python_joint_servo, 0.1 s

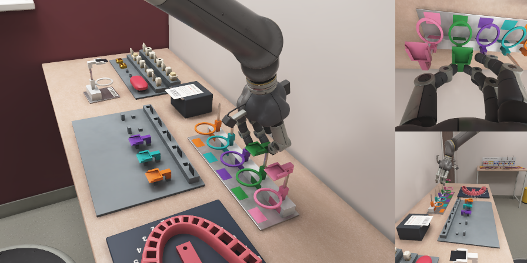R joints 8 65 27 61 -29 50 -126, 832 141 1011, 23 24 -94, -58 81 7, 9, tips 0 -19 176, 30 38 178, 0 13 178, -30 38 178. Torso joints 926. Base. Camera 722 -516 1463, -8 83 -56, 99 12 4
arm.servo_j([0.132, 1.141, 0.471, 1.066, -0.501, 0.864, -2.200])
arm.gripper.move(0.009)
arm.move_thumb(0.000, -0.019, 0.176)
arm.move_index(0.030, 0.038, 0.178)
arm.move_middle(0.000, 0.013, 0.178)
arm.move_ring(-0.030, 0.038, 0.178)
torso.move(0.926)
base.move(0.000, 0.000, 0.000)

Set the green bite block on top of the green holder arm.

arm.servo_j([0.132, 1.145, 0.471, 1.065, -0.501, 0.859, -2.198])
arm.gripper.move(0.000)
arm.move_thumb(0.000, -0.013, 0.173)
arm.move_middle(0.000, 0.003, 0.174)
